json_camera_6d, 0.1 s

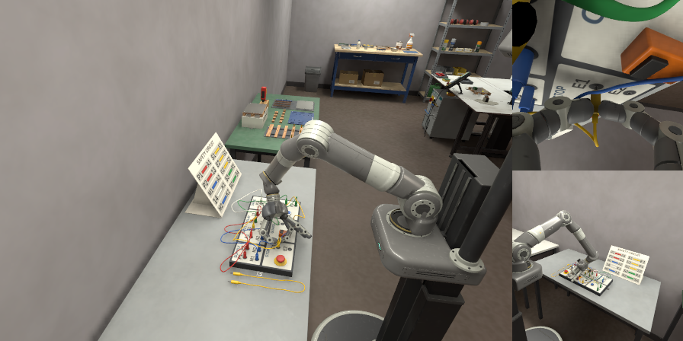R 96 305 1303, 12 98 -16, 98 -9 15, 4, tips 0 -17 159, 30 126 156, 0 11 161, -30 126 156. Base. Camera 1844, 2 -86 -51
{"arm": {"position": [0.096, 0.305, 1.303], "rotation": [-0.131, 0.170, 0.977, 0.985, -0.094, 0.148], "gripper": 0.004, "thumb": [0.000, -0.017, 0.159], "index": [0.030, 0.126, 0.156], "middle": [0.000, 0.011, 0.161], "ring": [-0.030, 0.126, 0.156]}, "base": [0.000, 0.000, 0.000]}

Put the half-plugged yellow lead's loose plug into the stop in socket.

{"arm": {"position": [0.096, 0.307, 1.304], "rotation": [-0.131, 0.169, 0.977, 0.984, -0.096, 0.149], "gripper": 0.000, "thumb": [0.000, -0.004, 0.151], "index": [0.030, 0.126, 0.156], "middle": [0.000, -0.007, 0.149], "ring": [-0.030, 0.125, 0.156]}, "base": [0.000, 0.000, 0.000]}
